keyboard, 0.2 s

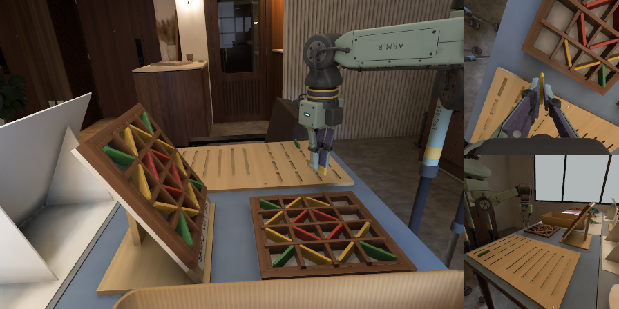R 188 274 600, 0 100 1, -87 0 -50, 6. Base. Camera 354, -2 38 92, 100 5 0

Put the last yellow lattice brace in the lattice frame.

> d12 s46 q4 x6
